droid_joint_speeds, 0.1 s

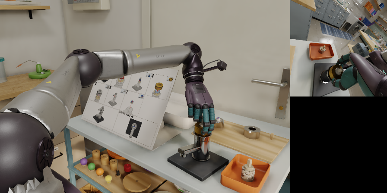R joints -37 82 -88 60 46 102 105, 599 -22 125, 0 -1 -100, -66 -75 0, 43, tips 15 17 124, 24 75 126, 6 75 126, -10 43 56, -22 41 51. Torso joints 680. Base. Camera -39 -345 462, 71 62 -32, 66 -75 -1

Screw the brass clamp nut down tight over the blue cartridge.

[-0.04, -0.01, 0.00, 0.07, -0.03, -0.10, -0.17, 0.70, -0.015, -0.081, 0.015, 0.008, 0.046, 0.010, -0.001, 0.044, 0.013, 0.000, 0.000, 0.000, 0.000, 0.000, 0.000, 0.000, 0.000, 0.000, 0.00]
